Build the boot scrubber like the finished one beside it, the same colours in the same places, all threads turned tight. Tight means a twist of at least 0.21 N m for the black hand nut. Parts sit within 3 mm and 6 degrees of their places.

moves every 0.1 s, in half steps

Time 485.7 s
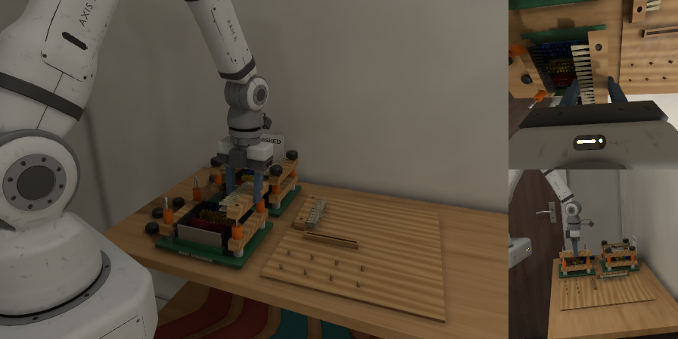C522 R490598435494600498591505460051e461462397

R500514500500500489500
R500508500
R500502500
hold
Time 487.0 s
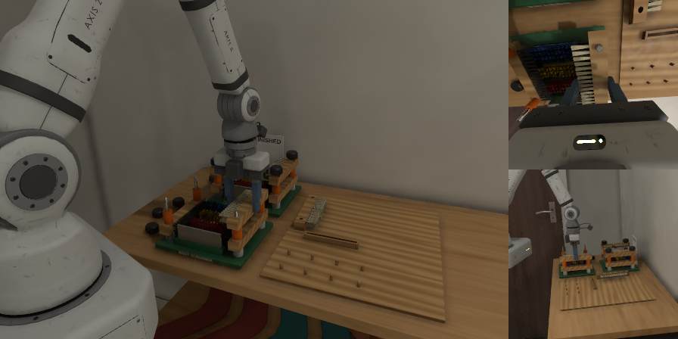C522 R490604435500600499591499460051e461463400

R501498498500500500511
R501496498
hold
hold
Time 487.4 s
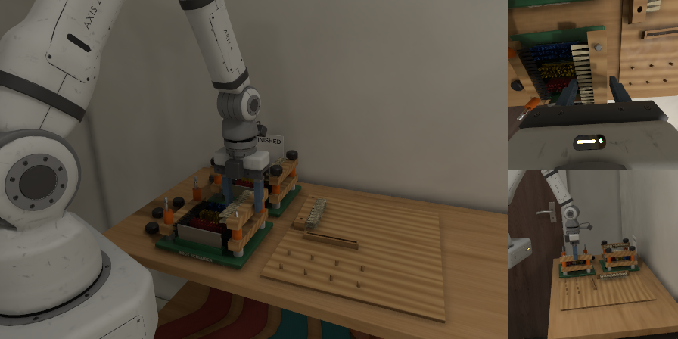C522 R490603435500600499591499460062e461463399

hold
hold
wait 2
R500480500
R501458503500500500503
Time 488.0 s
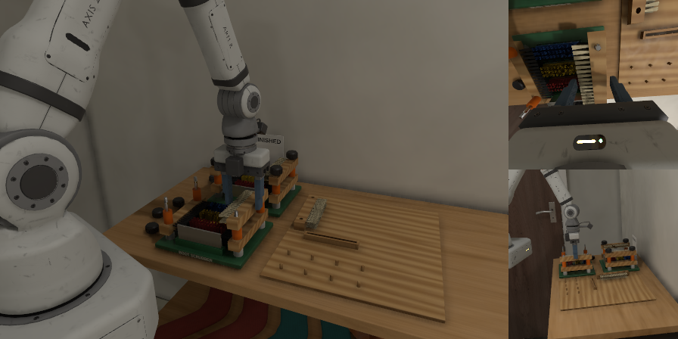C522 R490600435500600499591499460062e460462398

R510446507
R525450517500498500500
R556464537
R581482554500498500500
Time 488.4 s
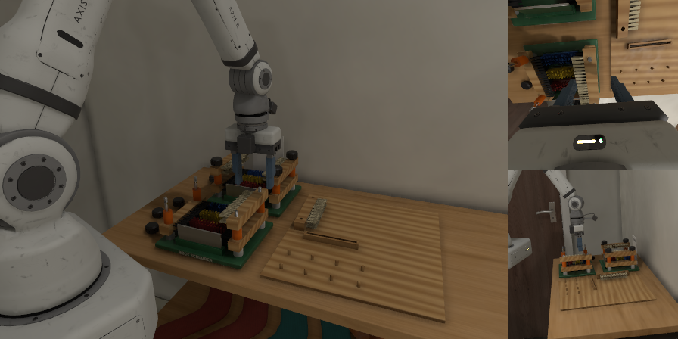C522 R496591439501600499592499460065e459460395

R597504563500498500500
R601520565500496500500
R599534564
R595546562503498499500
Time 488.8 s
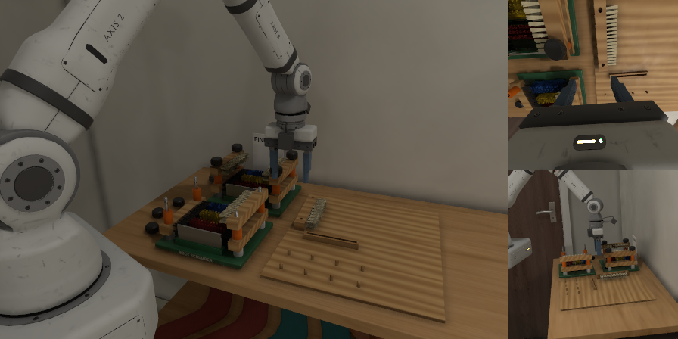C522 R517595453500600499593500462065e472472404

R584558558503498499500
R571568548
R544572530500498500500
R519568512
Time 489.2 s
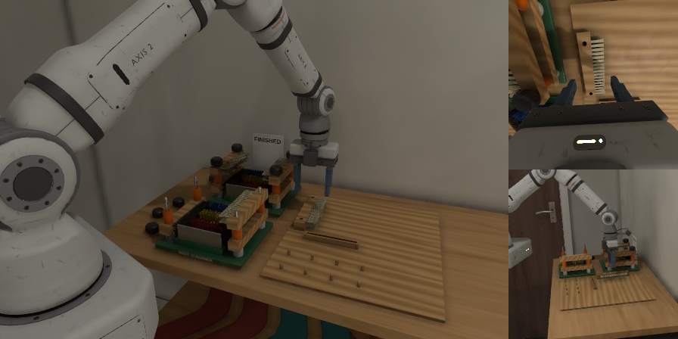C522 R532611464499600499593500464065e483489413

R503554503
R500538500
R500518500
R498506499
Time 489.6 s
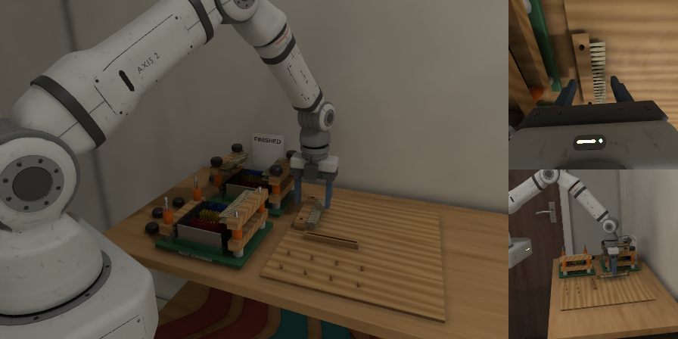C522 R533618464500600499593500464065e486494416

hold
hold
R500508500
R500518500500502500500
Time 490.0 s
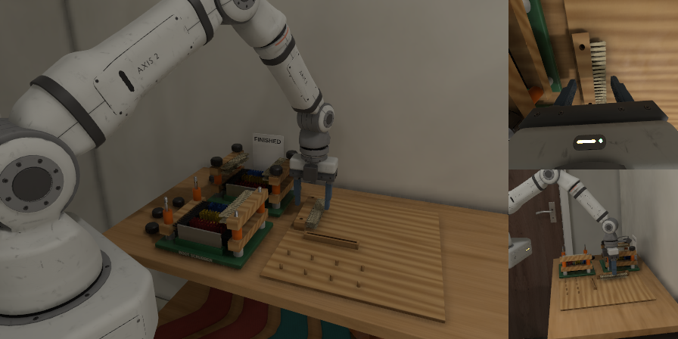C522 R532619464500600500593500464065e486495416

R500524500
R500522500
R500516500
R500510500501500498460
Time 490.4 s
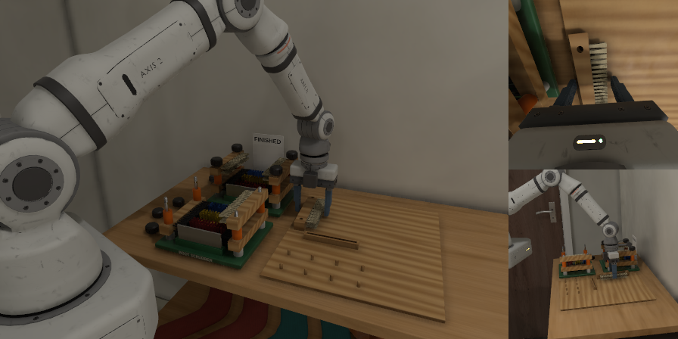C522 R532623464500600500593500463065e487498417

R498506499501500498460
R498502499500498500460
R500500500500498500460
R500500500500500500460
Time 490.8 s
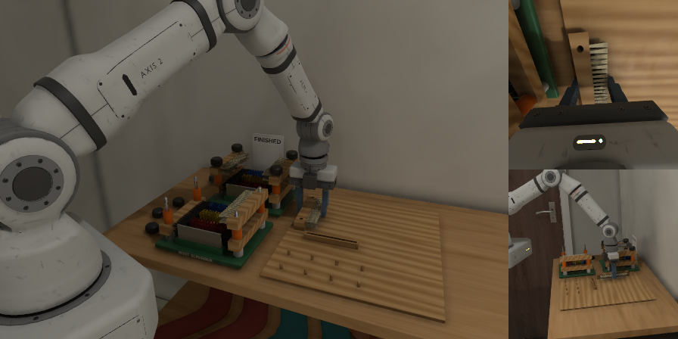C522 R532624464500600500593500464051e487498417

R500500500500500500490
R500500500500500500490
R500500500500500500490
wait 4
R500478500
R500454500
R500424500
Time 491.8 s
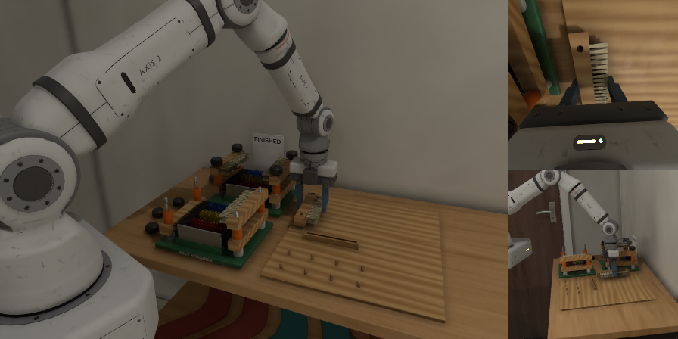C522 R532619464500600500593500464051e486495416

R496404498
R486394496
R469396491
R438410487500502500500
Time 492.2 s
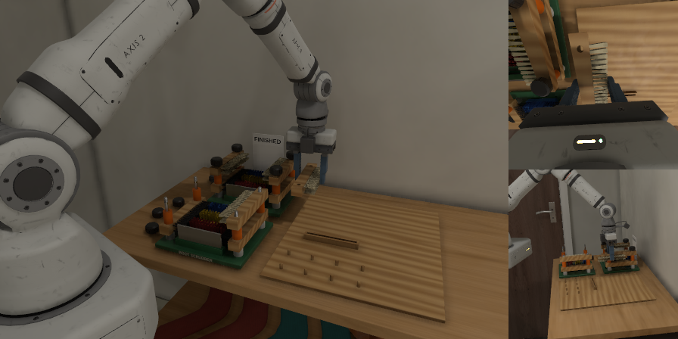C522 R530601463500600500593500464051e479481410

R412426482
R395444477499502502500
R385458473499502502500
R381472473499502502500
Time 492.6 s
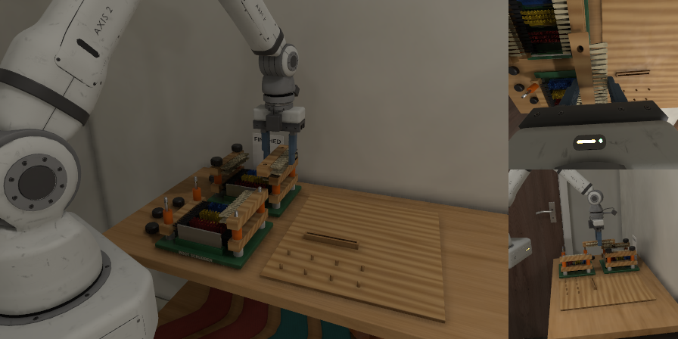C522 R508585458501600500593500462051e463466402

R378480474
R377490473499502502500
R377498473
R382508476
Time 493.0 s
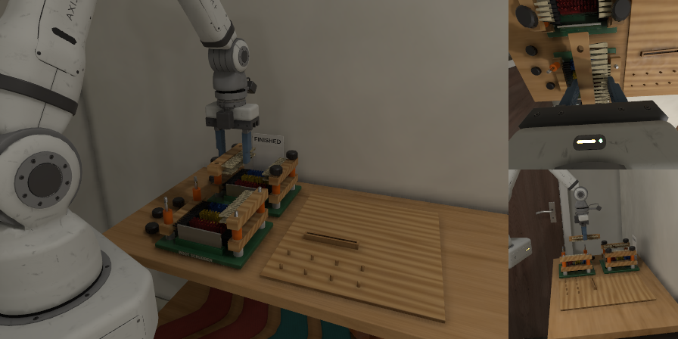C522 R481582452500600500592499461051e449457395

R392516478500502500500
R415528481
R440536487501502503500
R470536494
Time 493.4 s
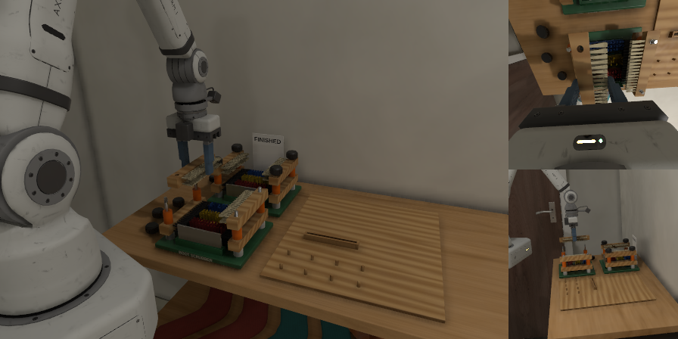C522 R463587448501600500592500460051e442455395

R490532498
R498520499
hold
hold
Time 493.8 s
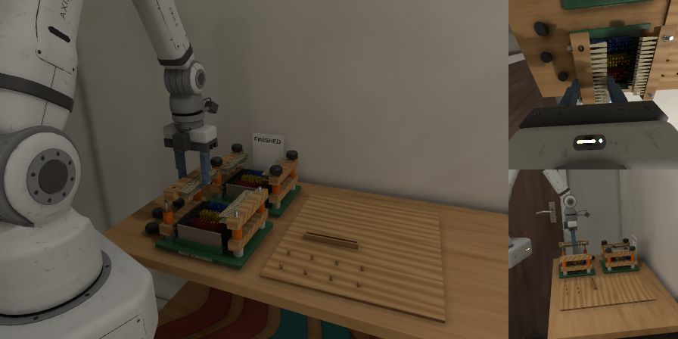C522 R461592448500600500591500459051e442457398

hold
R490496504496500498500
R476494509493500495500
R470494513492500494500
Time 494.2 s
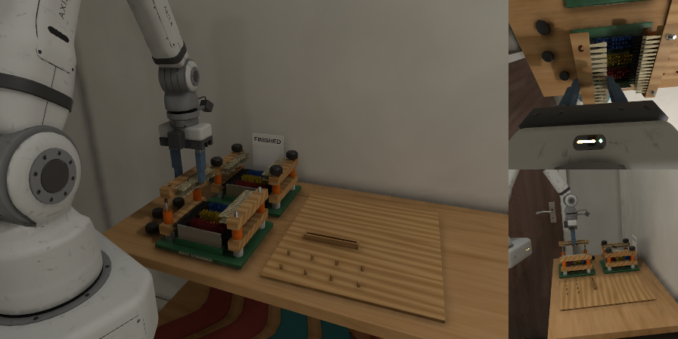C522 R459591449502600498591498460051e441457398

R473494512493500495500
R484498506
R496504500
R500508500499500502500
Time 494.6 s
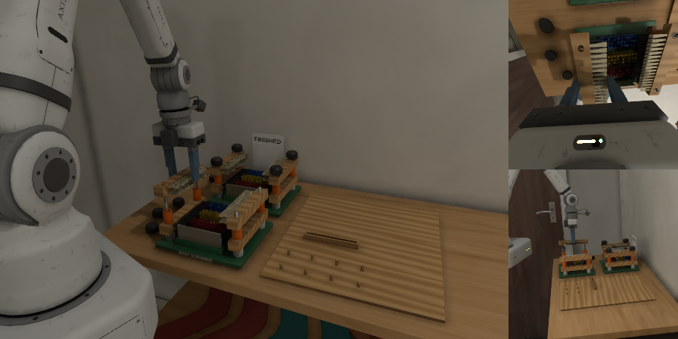C522 R455592450504600495591494460051e438457400

R500510500
R500510500
R500510500
R499510502
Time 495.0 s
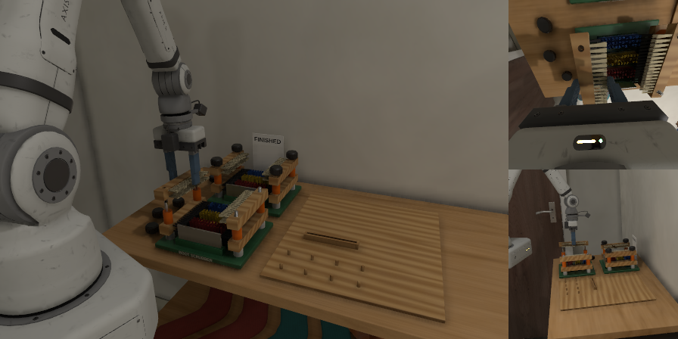C522 R455594450503600494591495460051e439458402

R498510504
R498512504
R497516501
R498516499506500502500
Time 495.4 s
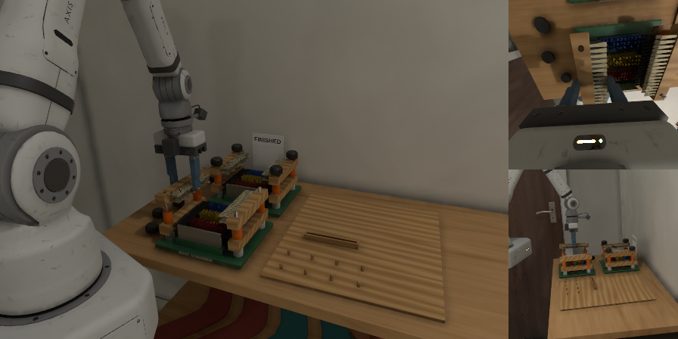C522 R455597450504600495591495460051e440460404

R498514499508500506500
R500508500
R500502500502500501500
hold
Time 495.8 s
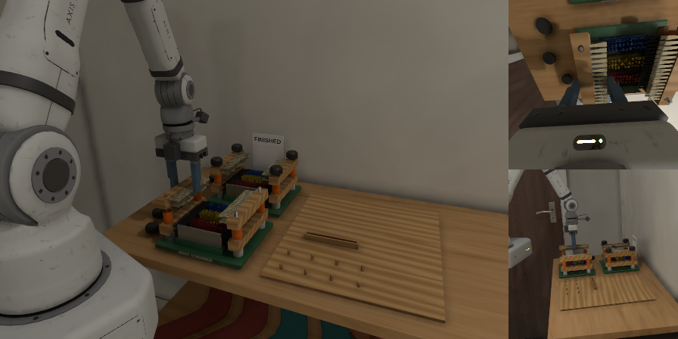C522 R455599450501600498591498460051e441460405

hold
hold
R501508498502500501500
R501514498504500502500
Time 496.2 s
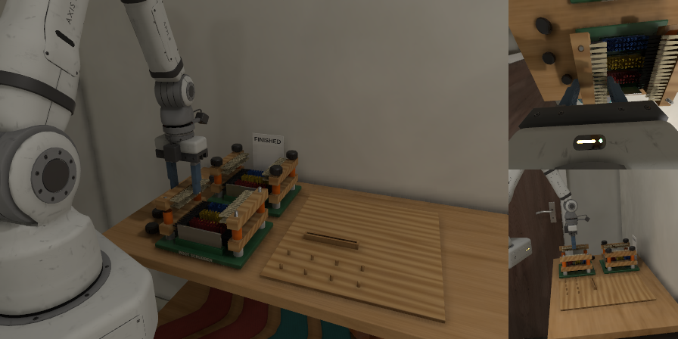C522 R455600450501600499592499460051e441460405

R501514498
R500510500502500501500
R500506500
hold
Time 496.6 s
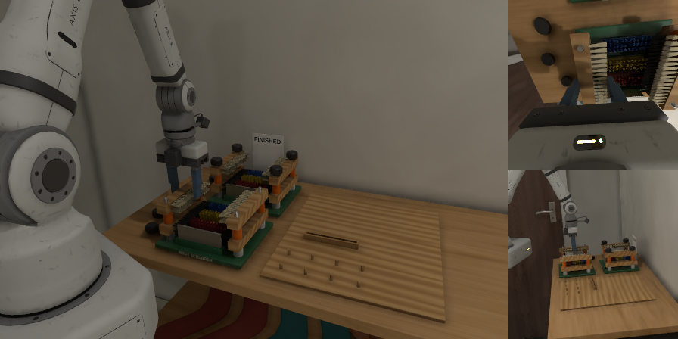C522 R455602450500600500591500460051e442461406

hold
hold
R500498500500500500511
R500496500
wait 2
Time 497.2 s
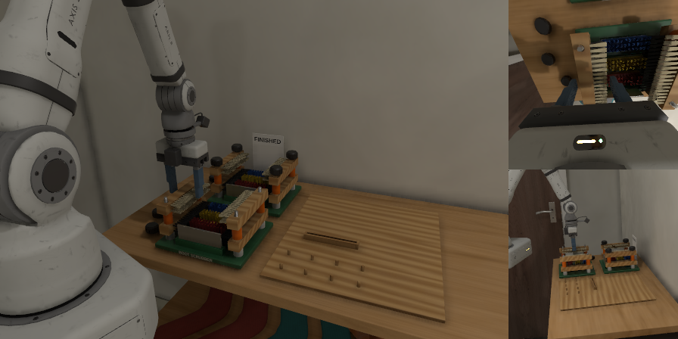C522 R455601450500600500591500460062e442461406

hold
hold
hold
R498482499
R497464501500498500486
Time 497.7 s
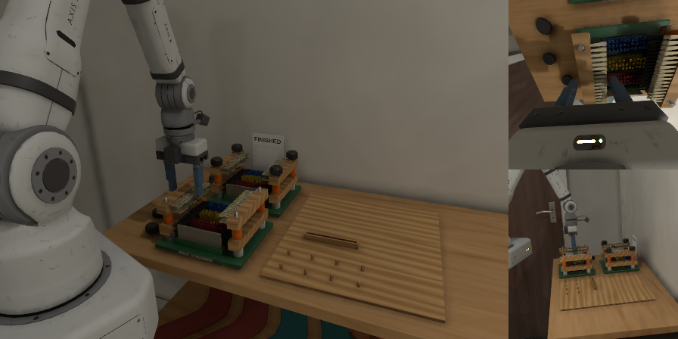C522 R455599450500600500592500460062e441460405

R488458508500490500500
R476464520500480500500
R455482539500470500500
R435504555500462500500
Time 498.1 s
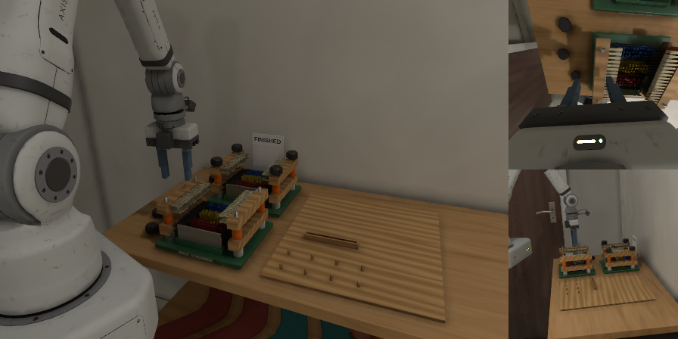C522 R450593454500600501596500473048e437458402

R427532560500456500500
R431554560500454500500
R444572550499456502500
R458580537499460502500
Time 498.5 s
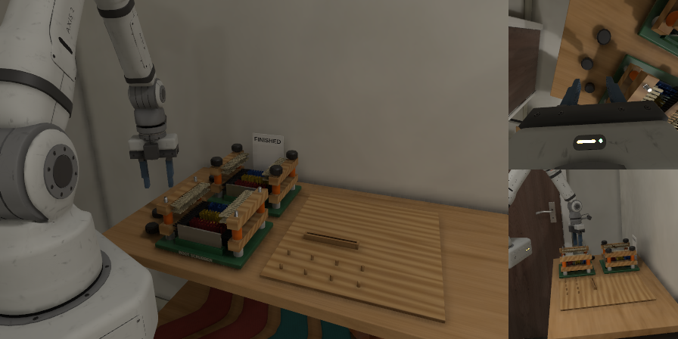C522 R434606468500600499600500510048e431467416

R475574522502466501500
R486562512502472501500
R494546504500478500500
R497534501500486500500
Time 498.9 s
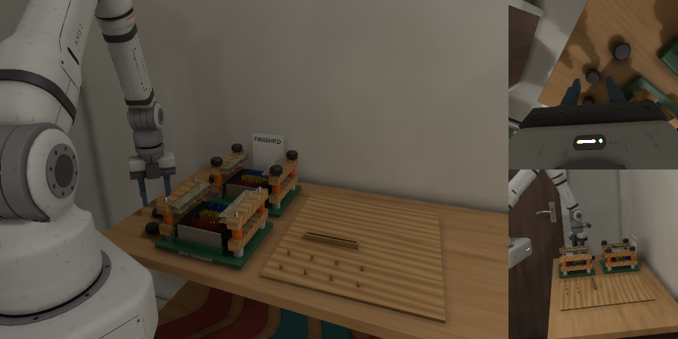C522 R431618470500600499596500529048e429476426

R500518500
R500504500502498501500
hold
hold
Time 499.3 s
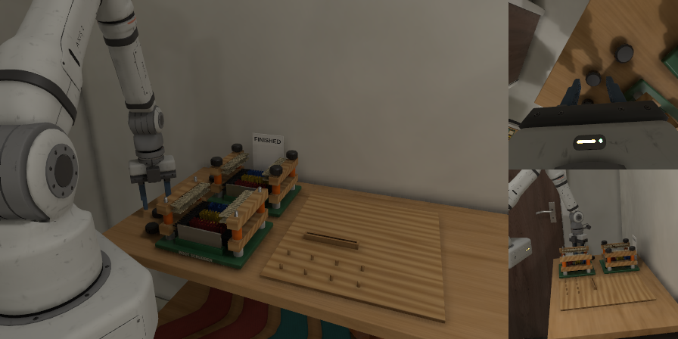C522 R431620470500600500595500531048e429478428

R500510500500502500500
R501522498
R500526500
R500524500
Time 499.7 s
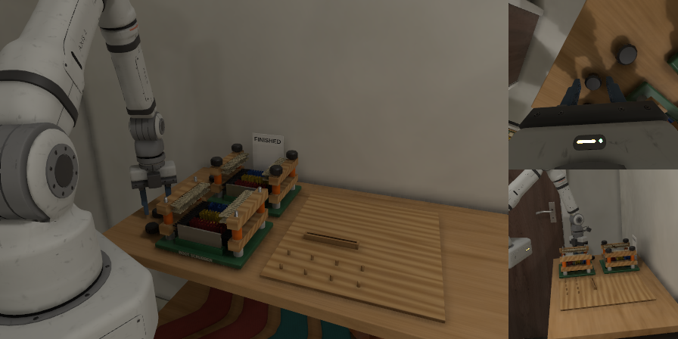C522 R431624470500600500595500530048e430480430

R500518500
R500512500500500500460
R500506500500500500460
R500502500500498500460
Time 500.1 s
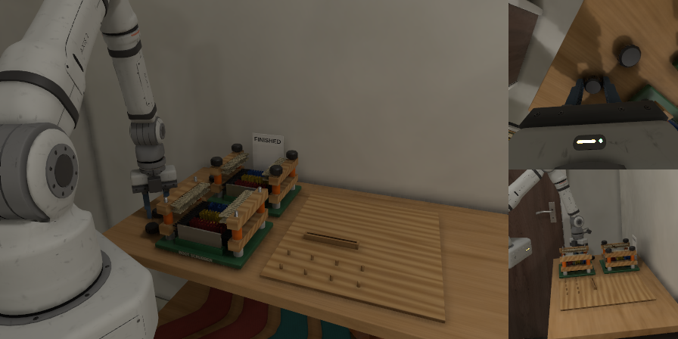C522 R431627470500600500595500530032e430482432

R500500500500498500463
hold
hold
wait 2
R501478498500496500500
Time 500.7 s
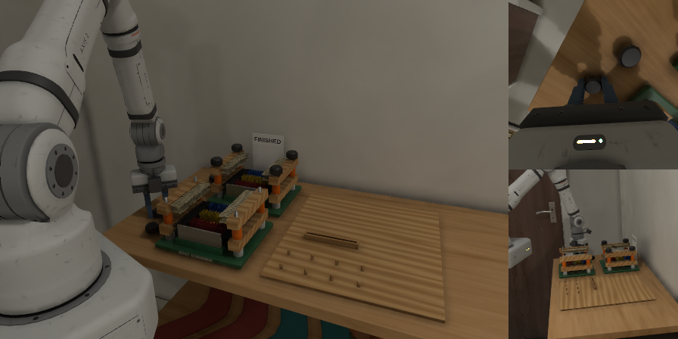C522 R431626470500600500595500531031e430482432

R502456496500490500500
R510432487501474498500
R524416475501458498500
R539406460500448500500
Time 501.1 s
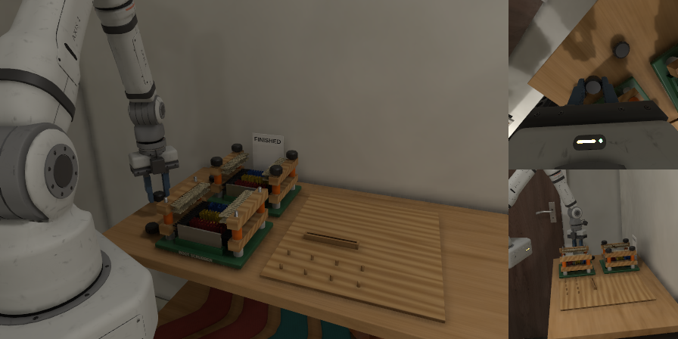C522 R435610466500600501585500553031e431472422

R551408446498444499500
R560414436498442499500
R564422432498440499500
R571430426498440499500
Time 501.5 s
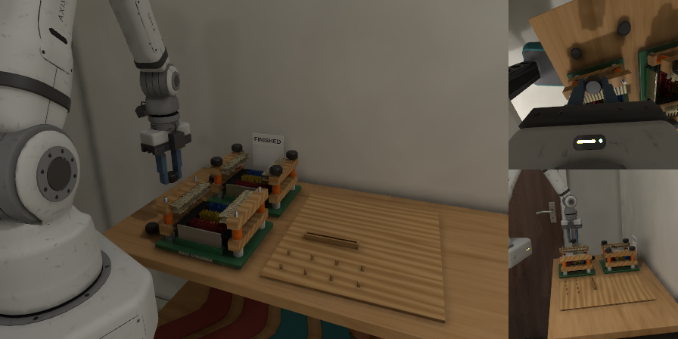C522 R448592452499600500554500584031e436458403

R574438423499442497500
R575446421499442497500
R578452418498440499500
R582464415498440499500
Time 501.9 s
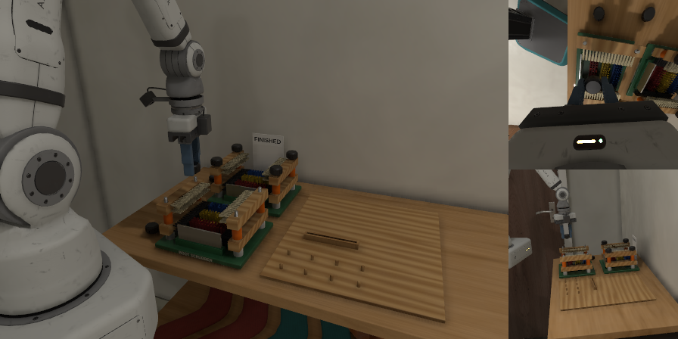C522 R465581435499600500513500599031e439450384

R582478415499442497500
R575500421499446497500
R565522434499450497500
R547544457498458499500
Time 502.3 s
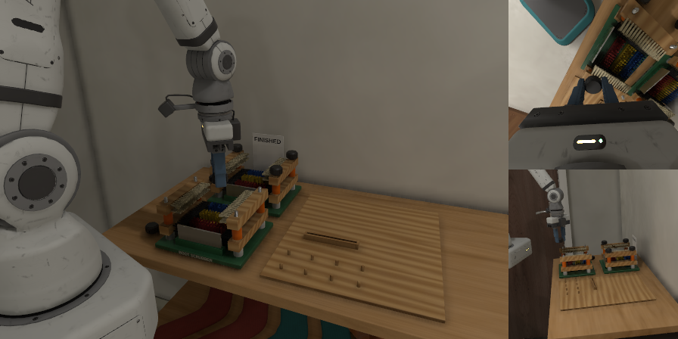C522 R480582420500600501474499597031e443449375

R525556476498466499500
R510552491498480499500
R503538497
R500520500
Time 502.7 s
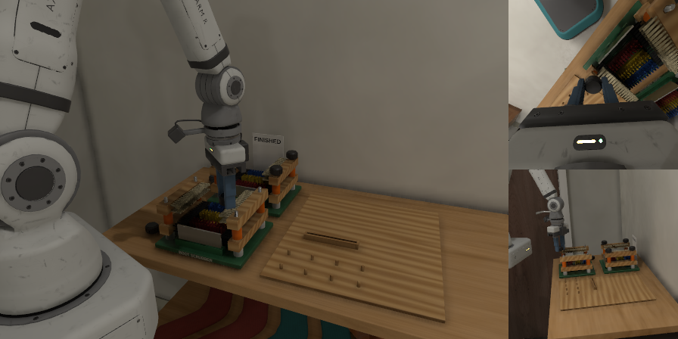C522 R482591418500600499462500593031e451452382

R500506500
hold
hold
R509502504
R518506508
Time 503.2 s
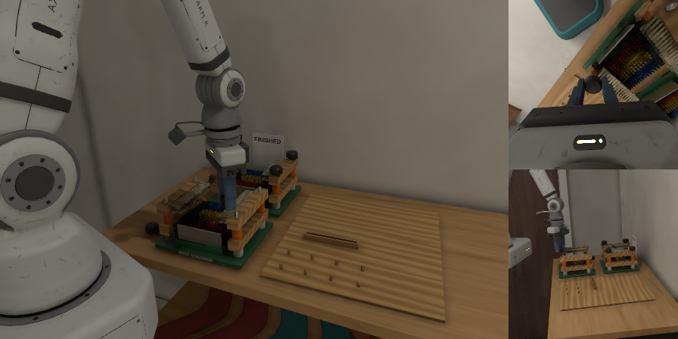C522 R483592418500600500462500593031e452453383

R524508510
R520508509
R511508505
R502508501
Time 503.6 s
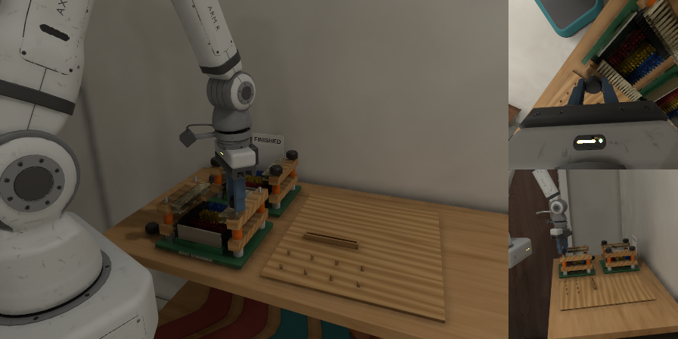C522 R487594420500600499463500593031e455455386

R496508498
R494508498
R496508498
R496508498
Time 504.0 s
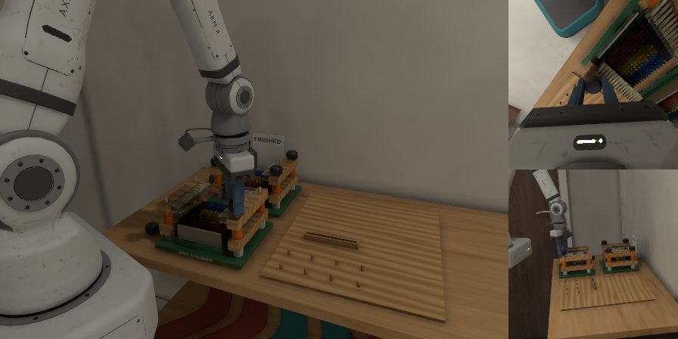C522 R486596419500600500463500593031e456455387

R500510500
R502510501
R502506501
hold
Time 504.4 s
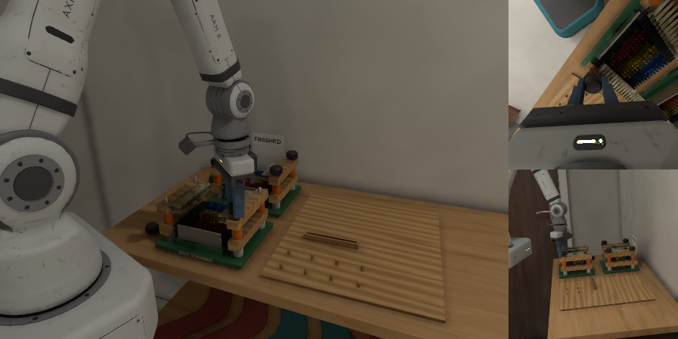C522 R486598419500600500463500593031e457456388

hold
R502502501503544499500
R502502501503590499500
R500502500500606500500
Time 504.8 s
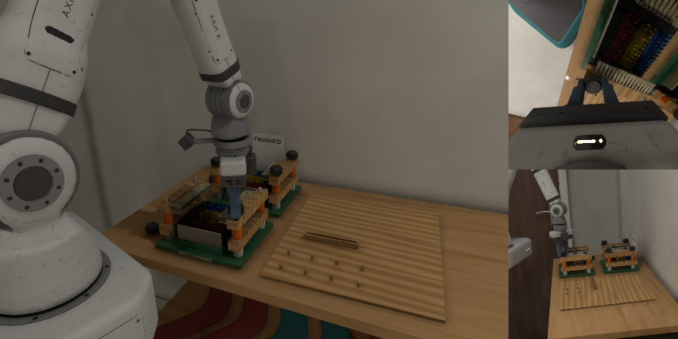C522 R486598420500600500504500600031e457456388

R501502498500608500500
R501502498502608501500
R501502498502608501500
R501502498500608500500
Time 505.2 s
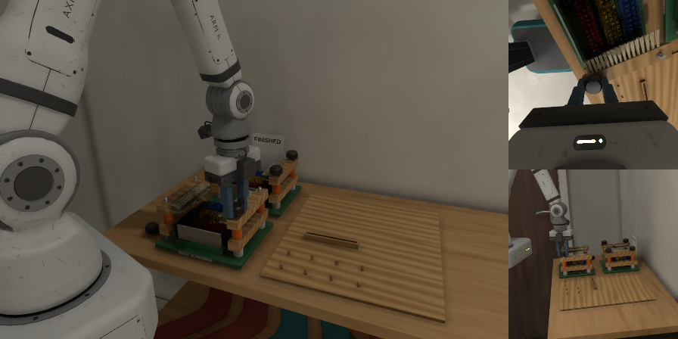C522 R486598420500600500574500567031e457456388

R501502498500608500500
R501502498500610500500
R499502497500610500500
R499502497500608500500
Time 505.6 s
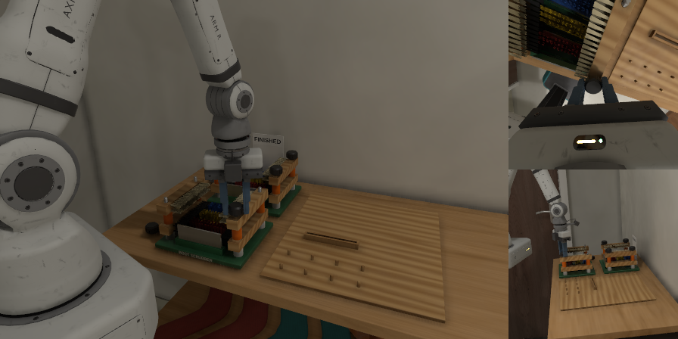C522 R486598420500600500600500493031e457456388

R499502497502608501500
R499502497502608501500
R497502497500608500500
R497500497499608502500
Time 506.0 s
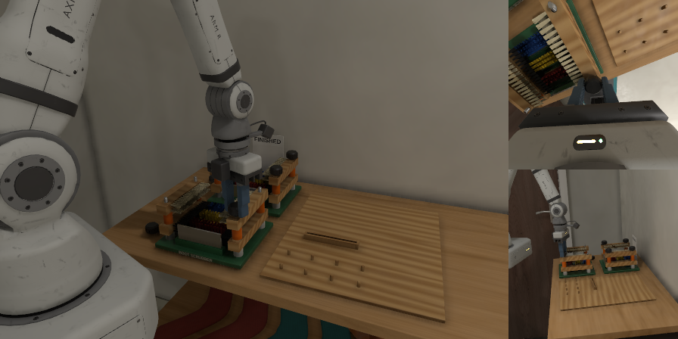C522 R487598420501600500564499423031e457456388

R497500497501608503500
R496500498502608501500
R496500498502608501500
R496500498502608501500
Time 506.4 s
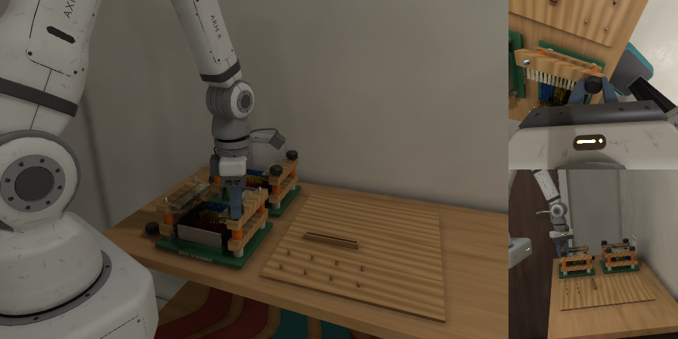C522 R487598420501600499499499400031e457456388

R496500498502608501500
R496500500504608502500
R497500501504610502500
R497500501502610501500
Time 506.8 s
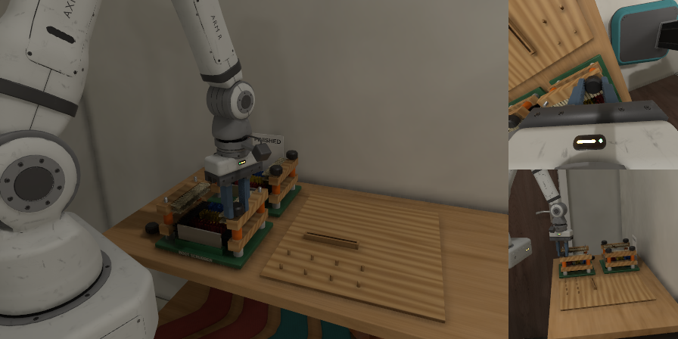C522 R487598419500600500421500439031e457456388

R497500501502608501500
R497500501502608501500
R497500501502608501500
R499500502502608501500
